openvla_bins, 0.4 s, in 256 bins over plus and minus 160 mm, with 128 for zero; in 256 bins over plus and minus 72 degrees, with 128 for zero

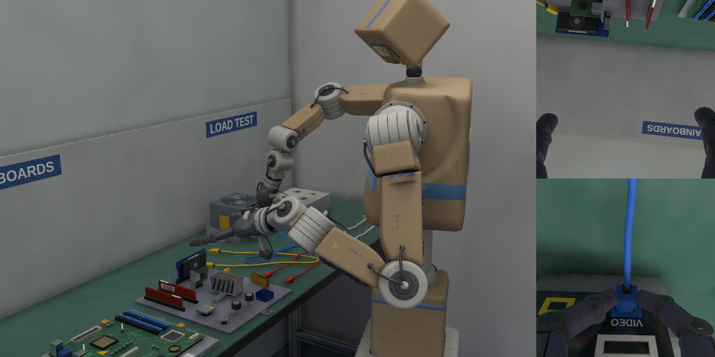R -37 144 1944, -31 85 43, -55 20 -81, 13, tips 0 -15 145, 0 16 146. L -121 119 1384, -75 16 64, -57 35 -75, 126, tips 0 75 146, 0 -74 147. Base. Camera 689, -2 -97 -25

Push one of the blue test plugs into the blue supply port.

127 128 129 128 128 128 0 128 128 128 128 128 128 128 128 128 128 128 128 255 128 128 128 128 128 128 128 128 128
